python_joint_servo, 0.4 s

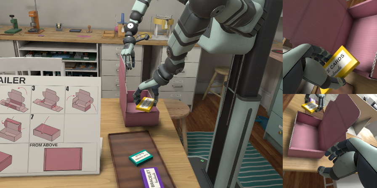R joints 125 26 5 112 -21 -15 -67, 425 -144 906, -23 13 -96, 51 86 -1, 27, tips 13 20 104, 18 59 105, 3 59 105, -11 59 102. L joints 113 43 26 135 11 43 -57, 382 163 858, -1 1 -100, -91 42 1, 51, tips 13 -7 104, 17 -70 105, 3 -70 105, -11 -70 102. Torso joints 765. Base. Camera 514 985 1271, -12 -90 -41, -99 10 6
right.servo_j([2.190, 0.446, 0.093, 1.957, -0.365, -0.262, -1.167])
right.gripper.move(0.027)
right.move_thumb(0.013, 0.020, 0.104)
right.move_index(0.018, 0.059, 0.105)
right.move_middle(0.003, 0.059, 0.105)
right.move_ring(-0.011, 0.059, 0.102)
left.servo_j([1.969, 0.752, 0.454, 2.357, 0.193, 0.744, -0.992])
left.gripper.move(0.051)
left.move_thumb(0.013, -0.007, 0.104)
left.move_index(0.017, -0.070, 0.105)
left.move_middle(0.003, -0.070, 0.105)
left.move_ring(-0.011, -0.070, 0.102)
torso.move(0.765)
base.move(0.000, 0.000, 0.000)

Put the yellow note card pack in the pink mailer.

right.servo_j([2.193, 0.448, 0.091, 1.961, -0.365, -0.260, -1.169])
right.move_index(0.017, 0.060, 0.105)
right.move_ring(-0.011, 0.060, 0.102)
left.servo_j([1.876, 0.225, 0.700, 2.288, 0.836, 0.861, 0.131])
left.gripper.move(0.036)
left.move_thumb(0.012, -0.018, 0.104)
left.move_index(0.017, -0.063, 0.105)
left.move_middle(0.003, -0.066, 0.105)
left.move_ring(-0.011, -0.069, 0.101)
